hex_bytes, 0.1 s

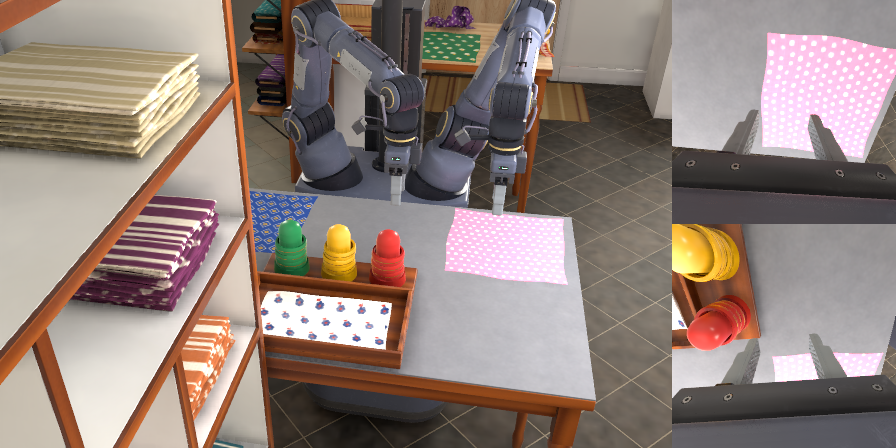R 120 778 1305, 0 100 -3, 20 3 98, 56. L 326 778 1262, -1 100 -3, 20 3 98, 56. Base. Camera 940, -1 55 84, 100 2 0

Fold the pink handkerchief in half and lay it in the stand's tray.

73887A86E7F38018037DB73487B86E7F68008017D7800800800
